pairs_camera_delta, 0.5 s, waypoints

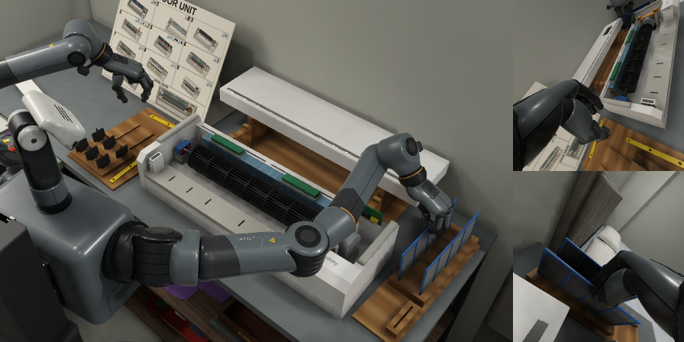R 432 132 1354, 6 77 64, 75 39 -54, 2, tips 17 37 124, 24 55 125, 6 54 125, -13 40 67. L -340 -205 1525, 2 70 71, -98 14 -12, 35, tips 17 -21 124, 26 -73 125, 6 -73 124, -13 -41 66. Base. Camera 1165, 0 -72 -69

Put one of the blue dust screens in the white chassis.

R: position x=-1 y=-33 z=-29 rotation rx=+0.0 ry=+0.0 rz=-0.1 grip=-2 thumb thumb_x=+2 thumb_y=+20 thumb_z=-8 index index_x=-1 index_y=-12 index_z=-4 middle middle_x=+0 middle_y=-8 middle_z=-5 ring ring_x=+0 ring_y=+0 ring_z=-5 | L: position x=+0 y=+0 z=+0 grip=+1 thumb thumb_x=+1 thumb_y=+0 thumb_z=-1 index index_x=+0 index_y=+0 index_z=+0 middle middle_x=+0 middle_y=-1 middle_z=+0 ring ring_x=+0 ring_y=+0 ring_z=+0
